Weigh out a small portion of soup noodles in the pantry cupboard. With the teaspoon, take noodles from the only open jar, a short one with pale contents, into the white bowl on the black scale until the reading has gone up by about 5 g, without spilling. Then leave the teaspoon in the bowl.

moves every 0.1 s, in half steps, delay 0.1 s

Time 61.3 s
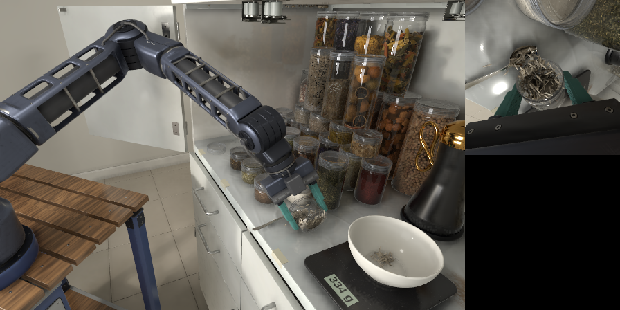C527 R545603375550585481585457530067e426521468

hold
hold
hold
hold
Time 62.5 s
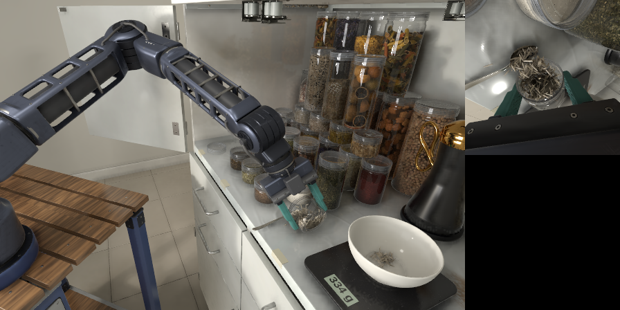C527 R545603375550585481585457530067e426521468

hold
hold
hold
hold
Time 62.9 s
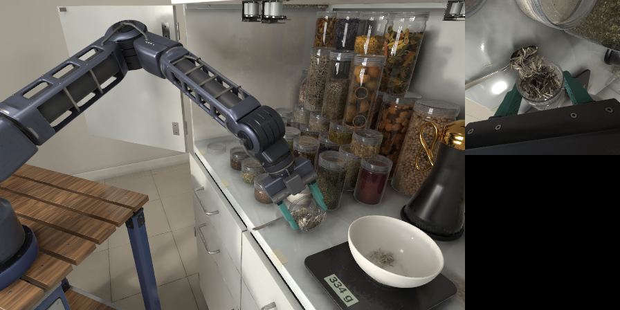C527 R545603375550585481585457530067e426521468

hold
hold
hold
R502500502
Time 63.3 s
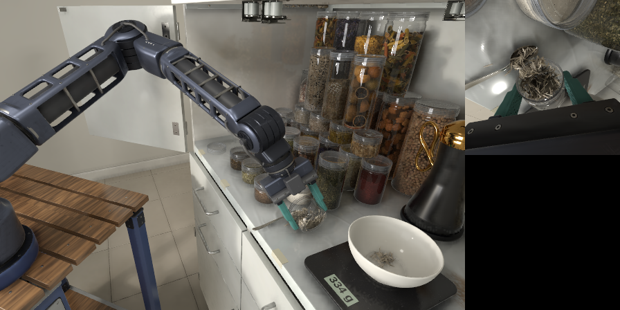C527 R545603375550585481585457530067e426521468

R502500504
R502500504
hold
hold
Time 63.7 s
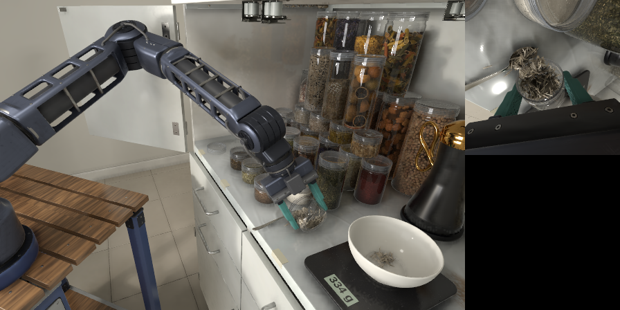C527 R545603375550585481585457531067e426521468

R500500500498500500500
hold
hold
hold
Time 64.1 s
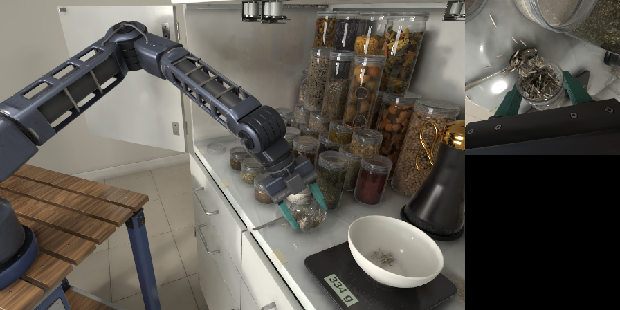C527 R545604375550585480585457531067e426522468

hold
hold
hold
hold
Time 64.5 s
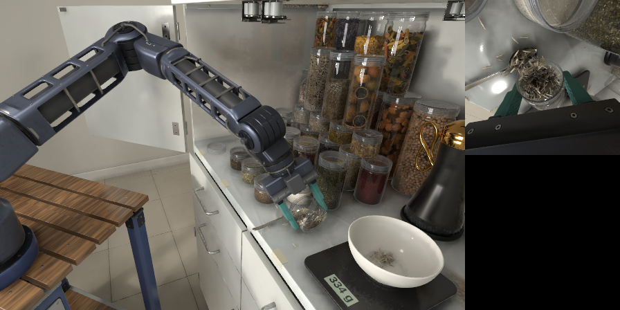C527 R545604375550585480585457531067e426522468

hold
hold
hold
hold
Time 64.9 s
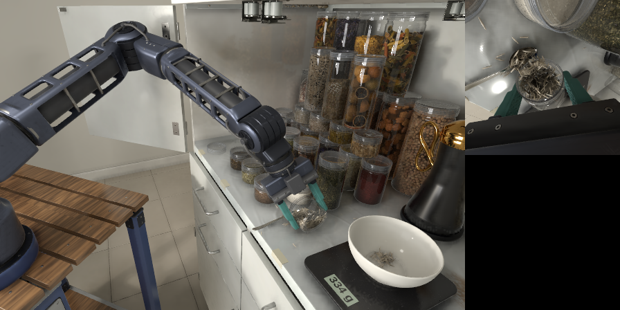C527 R545604375550585480585457531067e426522468

R500498500502500500500
R500498500504500502500
R500498498508500503500
R498498498513500505500
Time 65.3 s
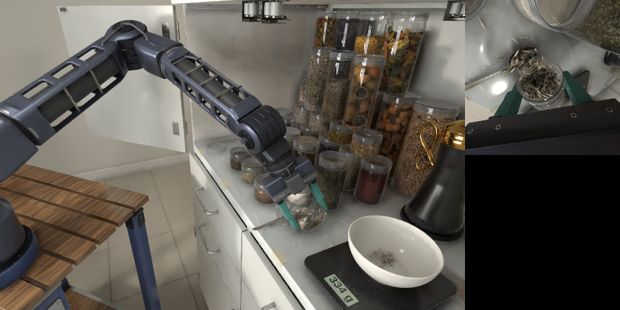C527 R545603376549585482585457530067e427520467

R498498496517500506500
R498496498519500508500
R498496498525500508500
R496494498531502507500
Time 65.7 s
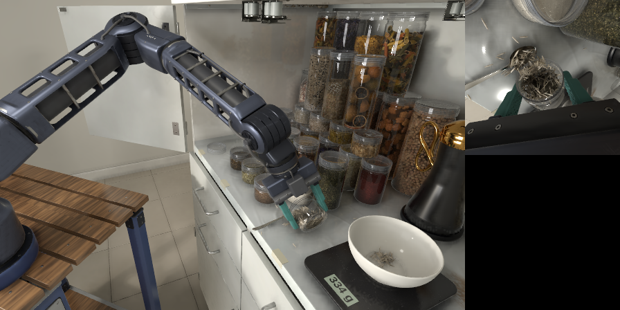C527 R545603375545589491587458525067e430514462

R496496498537504506500
R496496500541506506500
R496496500542508502500
R496494500542510500500
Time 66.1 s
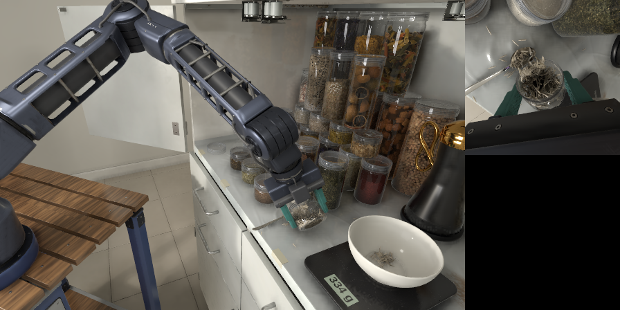C527 R544603375543590508589457514067e435506454

R496492500540514498500
R496492498540518496500
R494494499540520494500
R494494499540520494500
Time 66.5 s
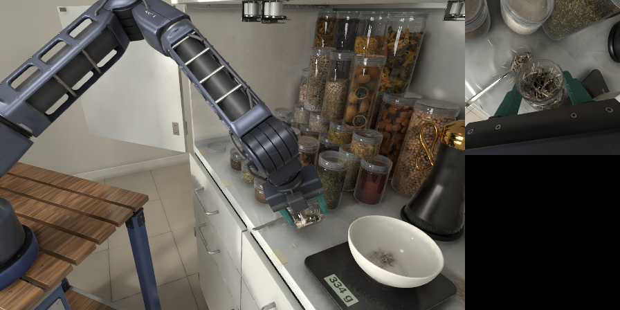C527 R543602375546585526589454495067e439498443

R494494501538520494500
R496494500538520494500
R498496498538522494500
R497500494536524496500
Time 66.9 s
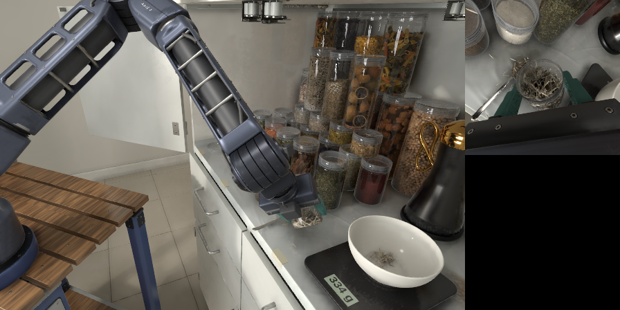C527 R542601375553575540584455471067e442491433

R501502490534526501500
R503504488534528503500
R505504485533528505500
R507504487532528503500
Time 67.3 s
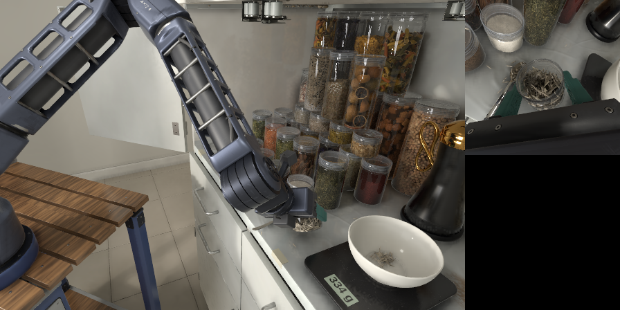C527 R543601373559567545579462452067e445489428

R507504489532530503500e516500478
R507506489532530503500e516514496
R505506489533530505500e517526510
R507504489533528505500e517524508
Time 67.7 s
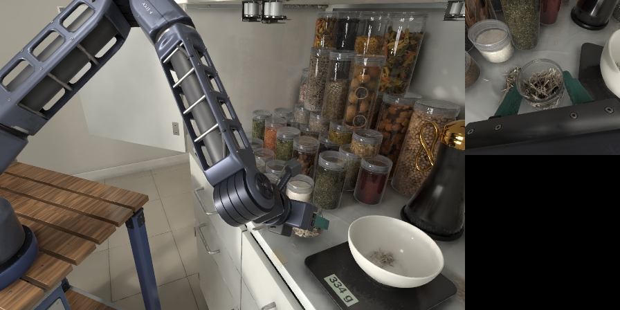C527 R544602371566559546568477430067e448490425

R507502491533528505500e513524511
R509504491530528503500e514528517
R507510493528526503500e511524513
R506512495524522502500
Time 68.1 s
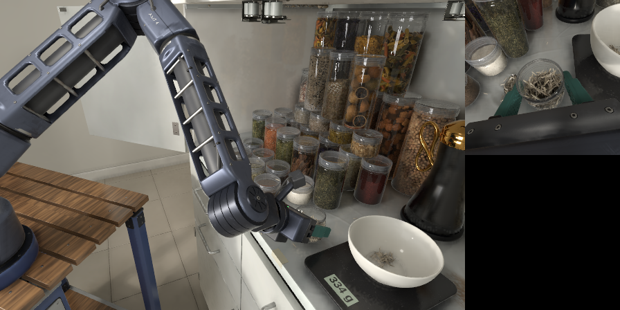C527 R545603370572553545557491418067e450493426

R504514496516516502500
R502512498
hold
R500504502500500500512
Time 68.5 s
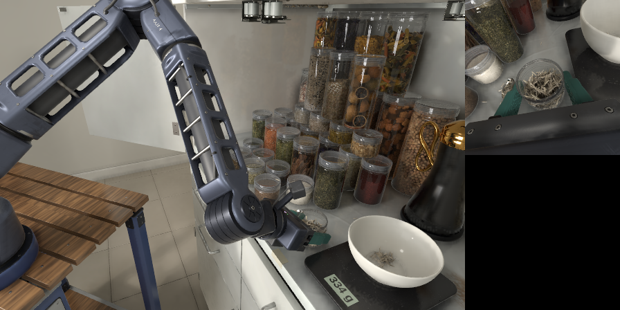C527 R546605369575550543550500413067e452496426

hold
hold
hold
hold
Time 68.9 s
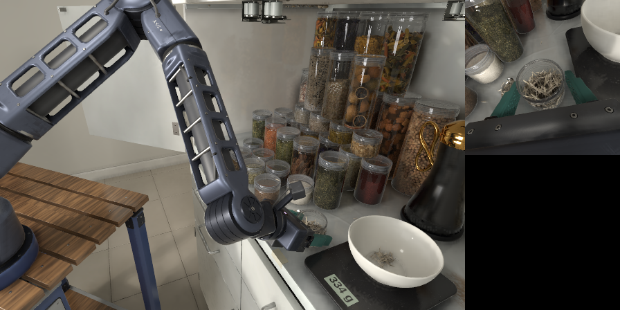C527 R546605369575550543550500413079e452496426

hold
hold
hold
R487492493
R474480485
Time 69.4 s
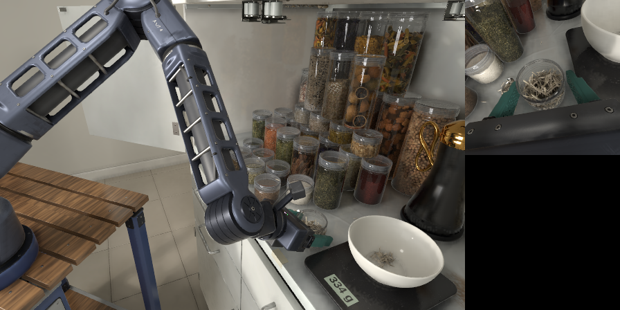C527 R546605369575550543550500413079e452496426

R449462471
R430452465500500500477
R423462490498504502500
R429488529498510504460
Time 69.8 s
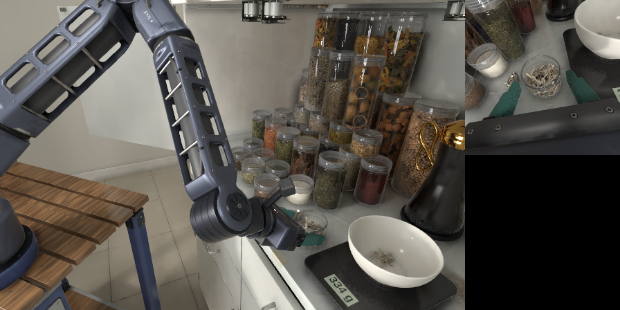C527 R537599365575550543550500413079e447488424

R442514566497514506460
R456532581497516508460
R469544570497514506471
R481548548498510504500
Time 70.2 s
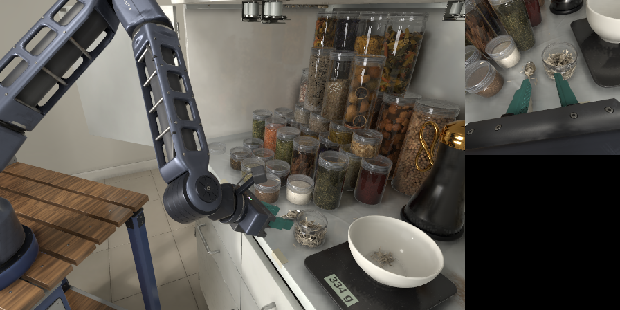C527 R527601375577553536543500410039e435486435

R490540523
R497526510
R500512502
hold
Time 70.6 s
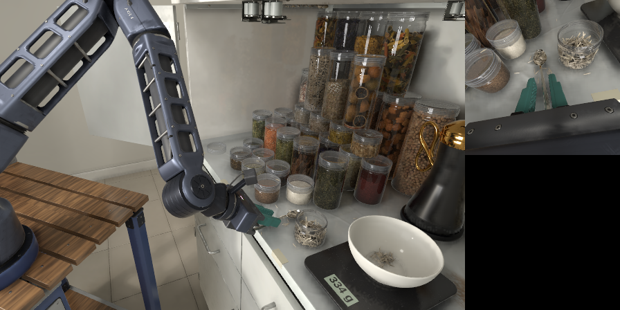C527 R525608379577554533540500408022e435489439

hold
R500500500
hold
hold
R500500500500500500478
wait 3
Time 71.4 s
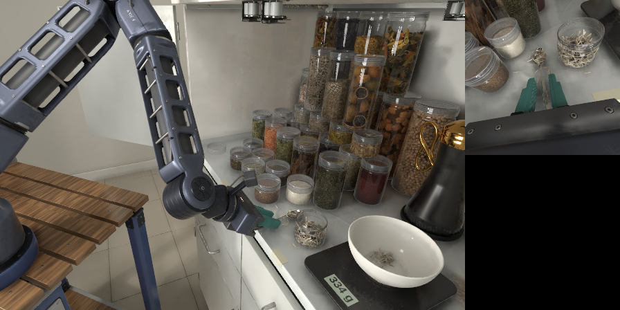C527 R525608379577554533540500408022e435490439

hold
hold
R500494500
R502486498
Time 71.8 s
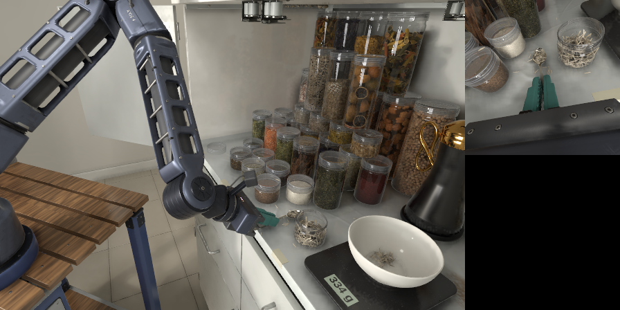C527 R525608379577554533540500408006e435490439

R502468496500500498500
R503446492502500496500
R505428487501500494500
R507420485503500494500
